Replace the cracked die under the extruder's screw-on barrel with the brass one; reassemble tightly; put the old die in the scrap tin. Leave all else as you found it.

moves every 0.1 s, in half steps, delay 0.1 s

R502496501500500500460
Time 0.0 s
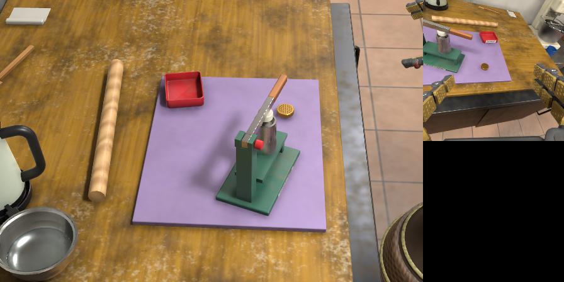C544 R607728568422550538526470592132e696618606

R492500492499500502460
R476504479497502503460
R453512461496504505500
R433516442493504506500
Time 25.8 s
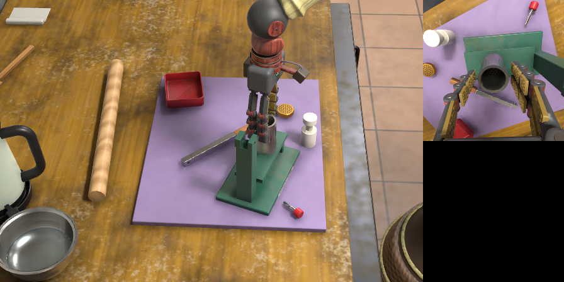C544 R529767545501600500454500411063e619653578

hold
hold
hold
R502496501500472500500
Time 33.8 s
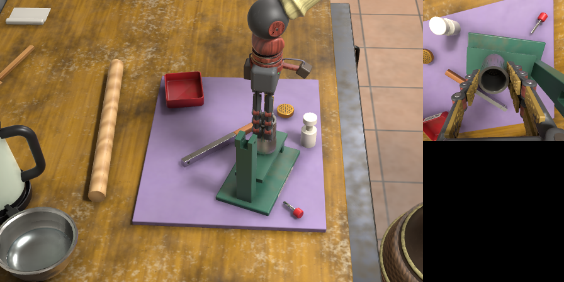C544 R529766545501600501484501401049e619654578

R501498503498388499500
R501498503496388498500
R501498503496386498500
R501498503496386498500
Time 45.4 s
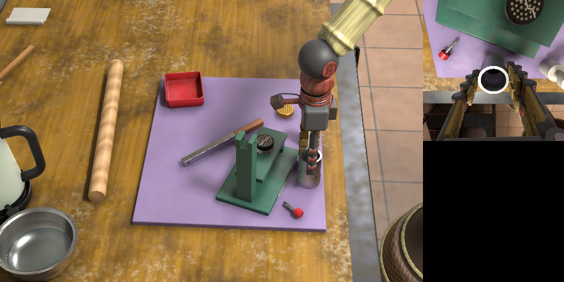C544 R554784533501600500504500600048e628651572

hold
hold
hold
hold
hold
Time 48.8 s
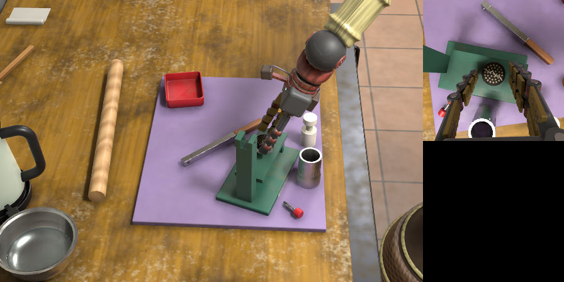C544 R531777544461592508519499598055e632647575

hold
hold
hold
R501480503
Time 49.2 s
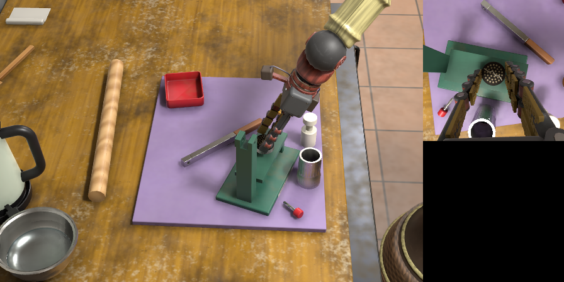C544 R531777544461592508519499598043e632647575

R500466506
R486462522500502500500
R471472544500506500500
R451486566500510500500
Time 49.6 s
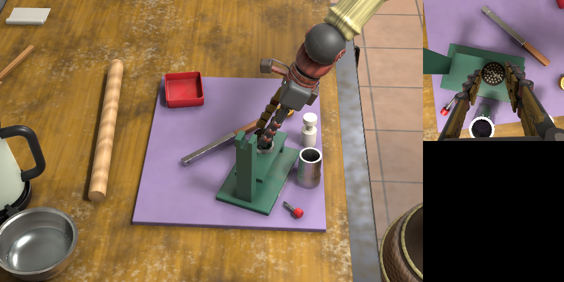C544 R530773546461592509520499598042e633645577

R441496579500512500500
R438504587499514502500
R438506587501514503500
R439508585501512503500
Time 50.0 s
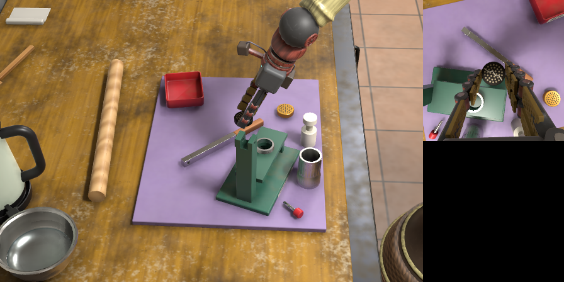C544 R518772562463592511528500596042e626648583

R440510583501510503500
R439512585501510503500
R439512585500512500500
R439514585500512500500
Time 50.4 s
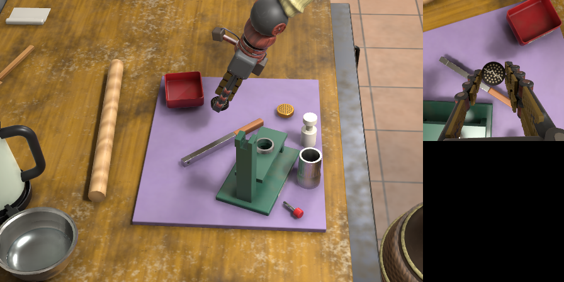C544 R506775577463592514535499594042e617654589

R439512585501512503500
R441514584501512503500
R440514583501512503500
R441518584501512503500
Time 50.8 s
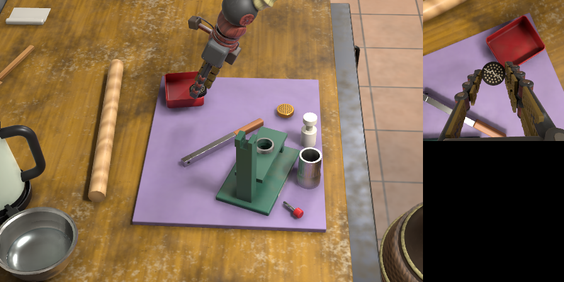C544 R491779597465592518544499590042e607664596

R444520578501510503500
R458518559501506503500
R476516538501504503500
R490506518
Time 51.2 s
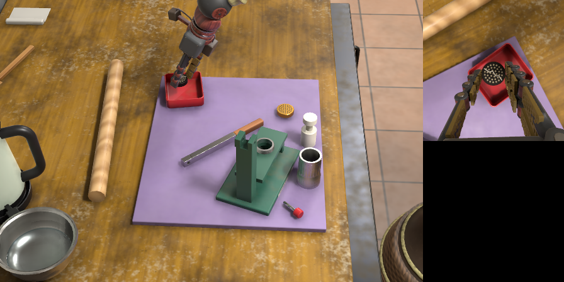C544 R479785613467592520550499587042e598675603

hold
hold
hold
hold
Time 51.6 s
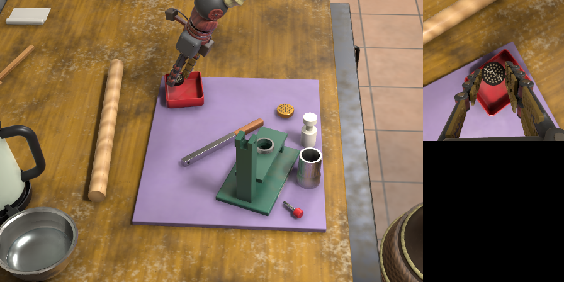C544 R477786615466592521551499586042e597677604

hold
R513506501
R520516498498498499500
R518530499
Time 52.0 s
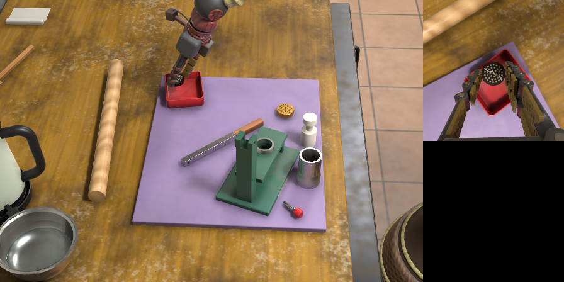C544 R478787615466592521551499586042e597677604

R506534500
R504534502
R502520501
R504504502
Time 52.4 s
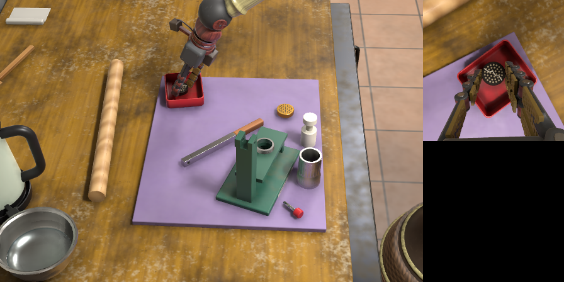C544 R480794615466592520550500587042e596680604

hold
hold
hold
R504500502500500500510
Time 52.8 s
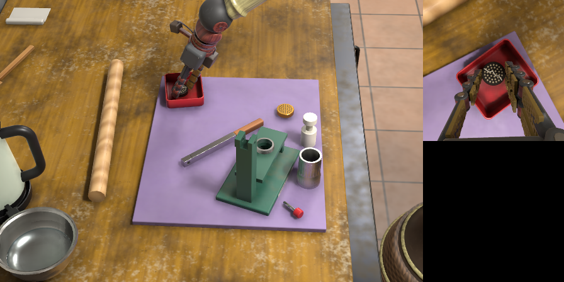C544 R480795615466592520550500587042e596680604

hold
hold
hold
hold
hold
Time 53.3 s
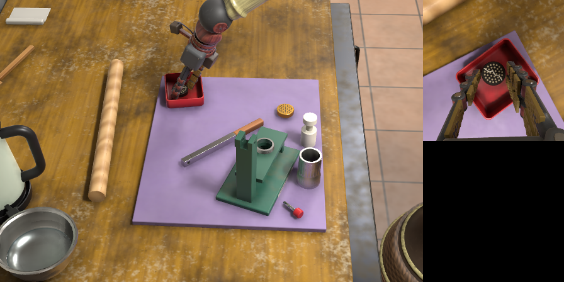C544 R480795615466592520550500587052e596681604

hold
hold
R502476501
R504454502500500500507
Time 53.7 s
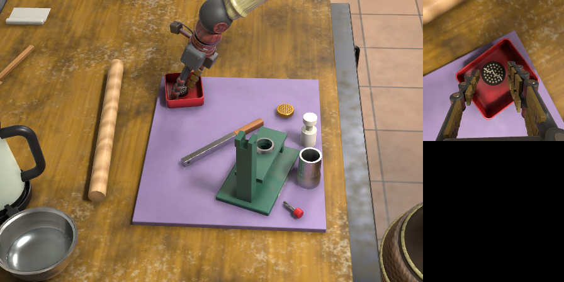C544 R480795615466592520550500587052e596681604

R509436499
R521436496
R547446487500498500500
R576464478500498500500
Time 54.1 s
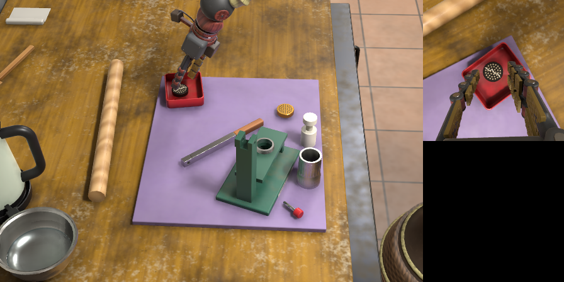C544 R481785614466592520550500587052e600673604

R597480471500498500500
R602490469500496500500
R604500469
R603506471499498497500
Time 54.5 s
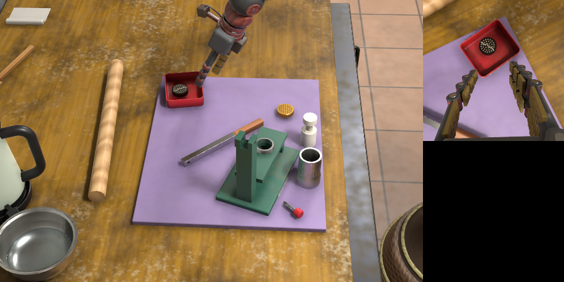C544 R497780609465592520548500587059e612658601

R604508469499498497500
R604510469
R604512469501498498500
R602512469499496497500
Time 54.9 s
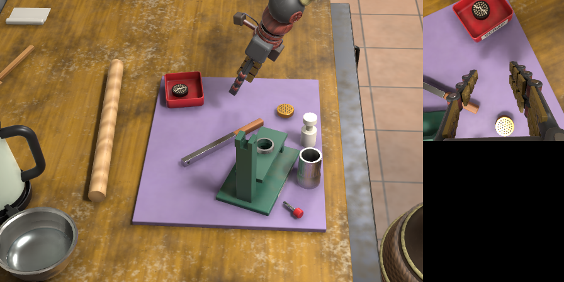C544 R521782601465592519547500588059e624648598

R601516470
R594516472499498497500
R574518479
R547516485
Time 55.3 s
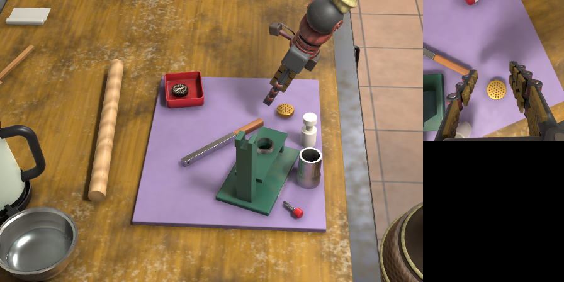C544 R542786594465592518545500589059e635644595

R522512494
hold
hold
hold
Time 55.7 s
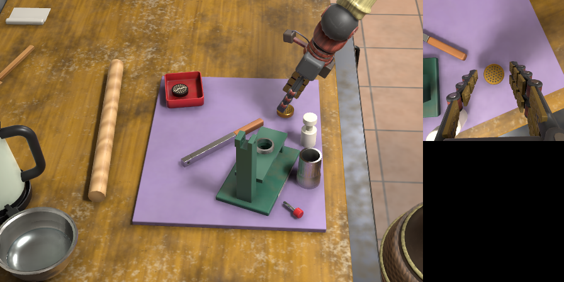C544 R548789592465592518545500589059e637644594

R506510502
R507524503
R505530504
R501522503499500502473
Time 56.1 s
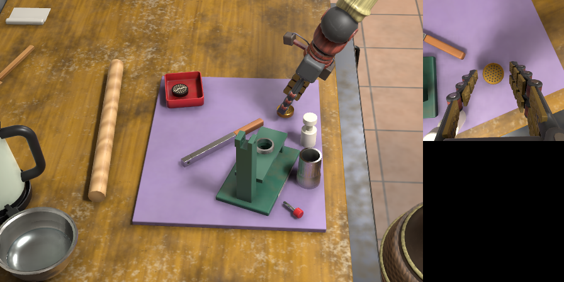C544 R548792592466592518545499589059e636645594

R504514502
hold
hold
hold
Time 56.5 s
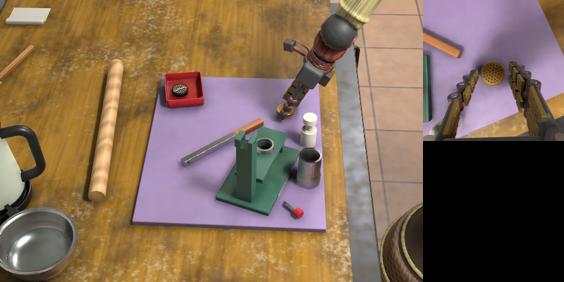C544 R548795592465592518545500589054e635648594

R501498503
hold
hold
hold
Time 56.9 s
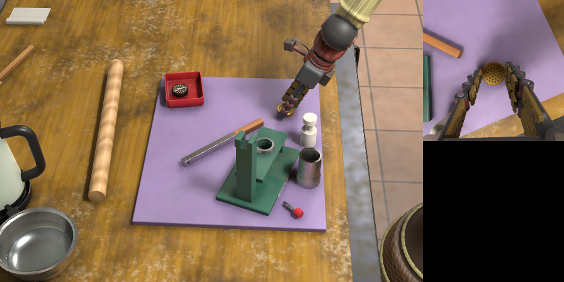C544 R548795593465592517545500590043e635648594

R502478501500498500500
R500456494
R492434473499494502500
R487430449500492500500
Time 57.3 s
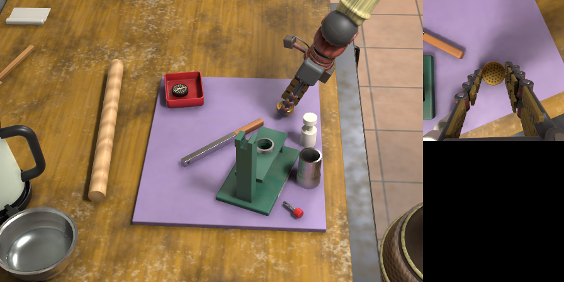C544 R548791592465592517544500590042e637645594

R476434427500488500500
R471446414500486500500
R468458409500486500500
R470462410500486500500
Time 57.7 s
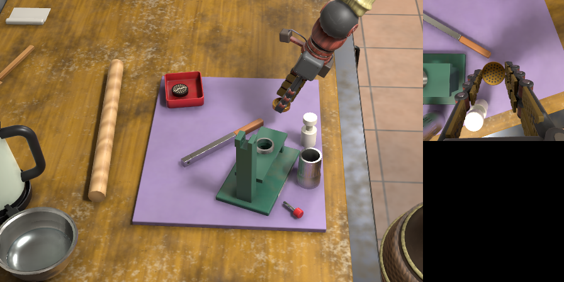C544 R544780580464592515538500593042e639640589

R471464408497486501500
R471468408497486501500
R470476410497486501500
R474488418499486502500
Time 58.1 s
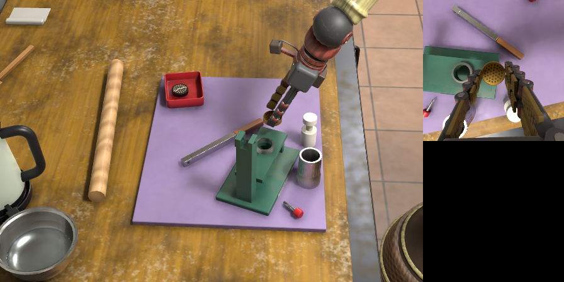C544 R537773560462592511528500596042e637640582

R481502442499490502500
R491512468499494502500
R499510491
hold
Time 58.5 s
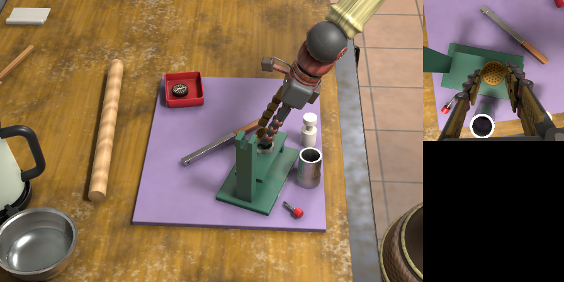C544 R531773545462592508520499598042e633644576

R503494503498500499500
hold
hold
hold
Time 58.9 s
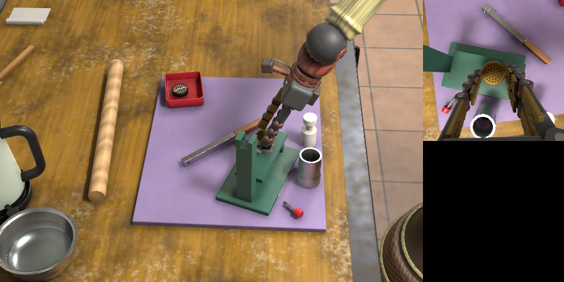C544 R531773544462592507520500598042e633644576

hold
R504498502
R504502502
R503508503
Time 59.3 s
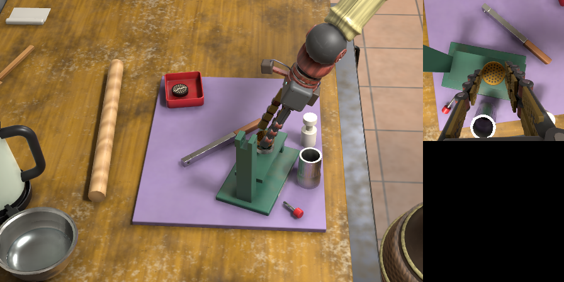C544 R531774544462592507520500598042e633645576

R501510503
R502510501
R504506502
hold
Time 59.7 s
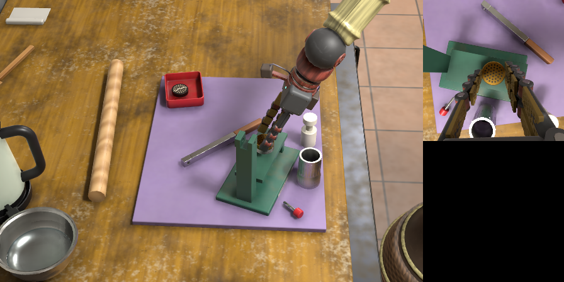C544 R531777544462592508520500598042e631646575

hold
R504498502500500500513
R502498501
hold
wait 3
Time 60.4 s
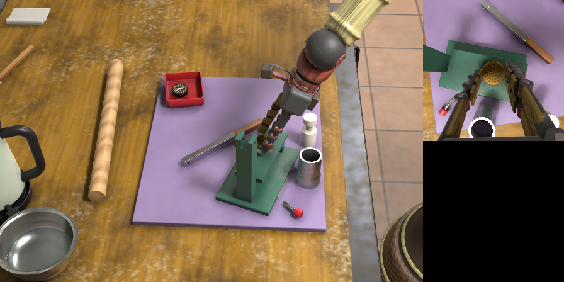C544 R531777544462592508520500598042e631646575

hold
hold
hold
R503494503
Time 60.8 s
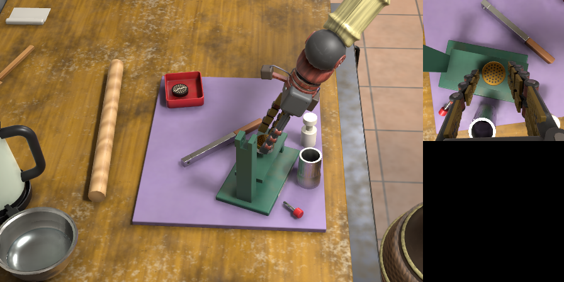C544 R531777544462592508520500598055e631646575

hold
hold
hold
R502478501
R504460502500500500510
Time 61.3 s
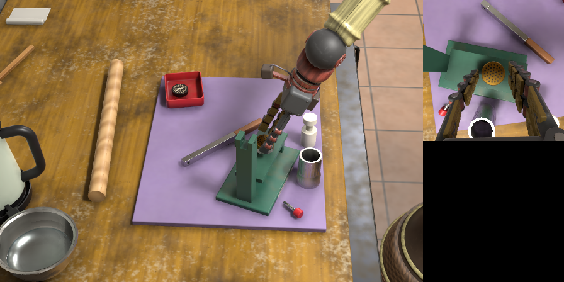C544 R531777545462592508520500598055e631646575

R512450498500496494500
R522454494500492485500
R534468486498488480500
R548486479497484475500
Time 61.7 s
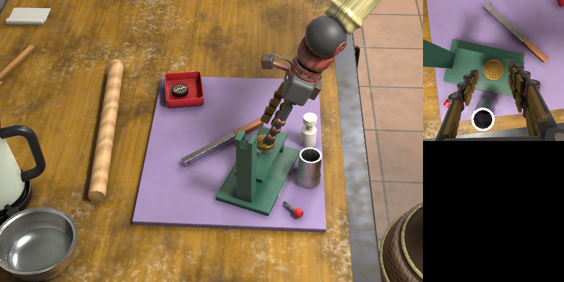C544 R533770544464593507518499598056e634642577

R562502471499482471500
R569508468500482470500
R569514470497482471500
R558516474496482472500
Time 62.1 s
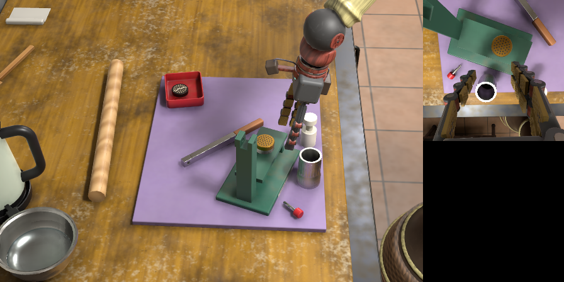C544 R543768539481598503506498600065e634641576

R544518483498488480500
R531520489499492487500
R518514494
hold
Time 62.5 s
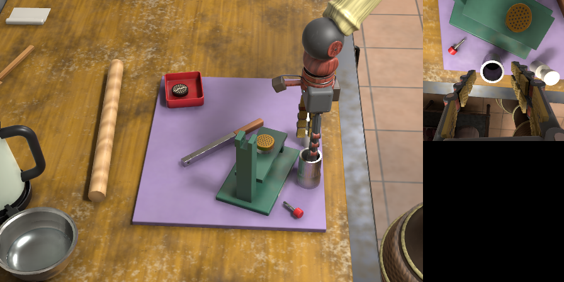C544 R554773533499600500495500600065e632643574

R504496502501500498500
hold
hold
R503512503
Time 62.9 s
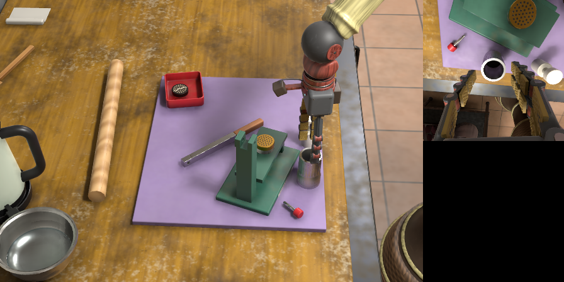C544 R555773533500600501495499600065e631644573

R503524503
R503534503
R501532503
R501528503
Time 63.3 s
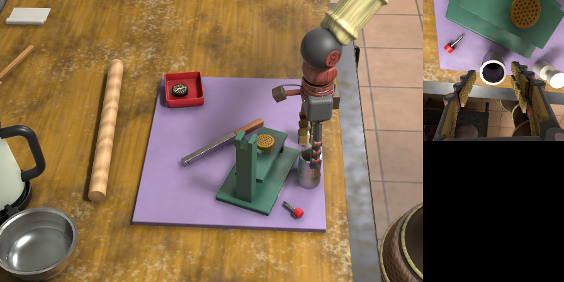C544 R554778533500600501495499600065e630646572

R502522501499500502474
R504512502
R504504502
hold
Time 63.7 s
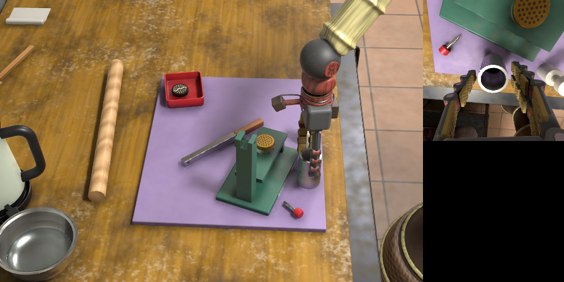C544 R554784533500600501495499600065e628649571

hold
hold
hold
hold
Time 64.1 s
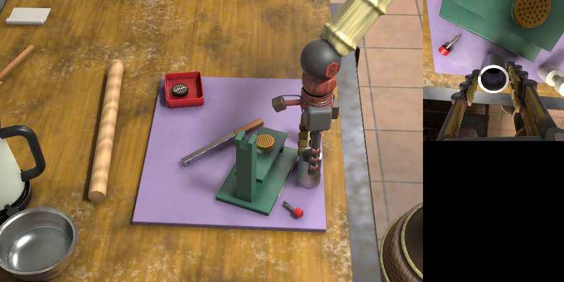C544 R554784533500600501495499600049e628649571

hold
R504476502
R503454503
R497420503
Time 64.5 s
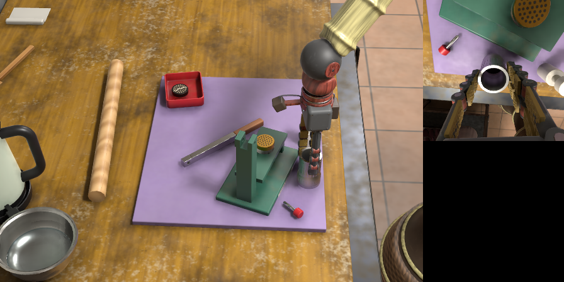C544 R555784533500600501495499600049e628648571

R492398508500498500500
R478390512
R460400518500498500500
R438424529500498500500
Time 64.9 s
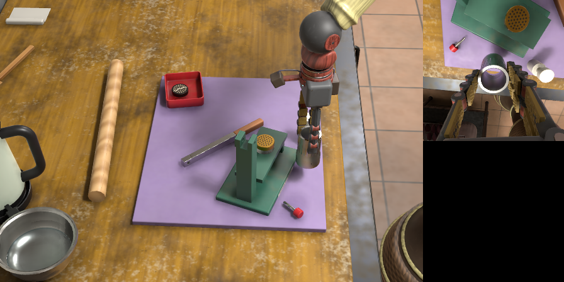C544 R553768534500600501494499600049e633641575

R423450535
R417478539499498502500
R422496537
R450512527499498502500
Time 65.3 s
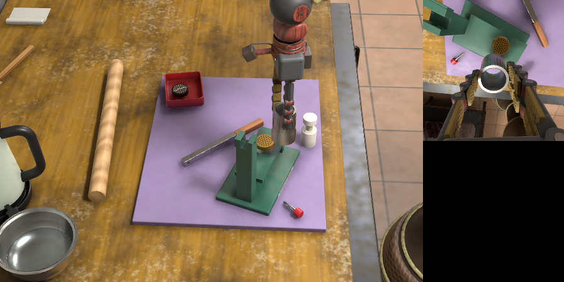C544 R537755541500600501493499600049e626644578

R477518514
R496510505
hold
hold
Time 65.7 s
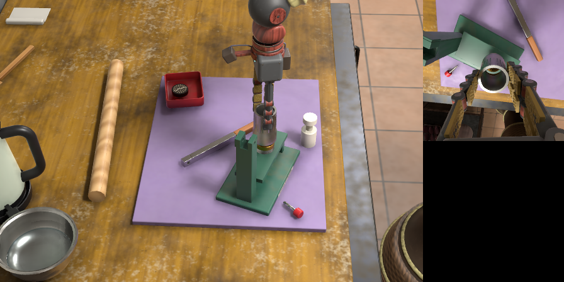C544 R529760545500600500492500600049e621649579

R504494502
hold
hold
hold
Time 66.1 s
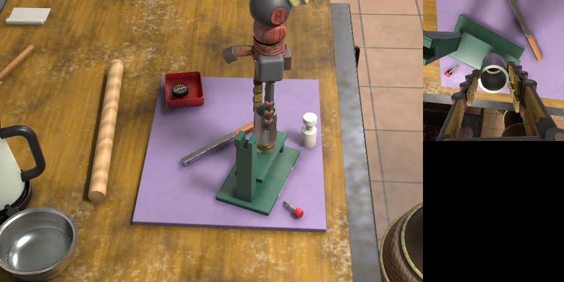C544 R529760545500600500492500600049e621649579

hold
hold
R504500502
R502508501
R504516502
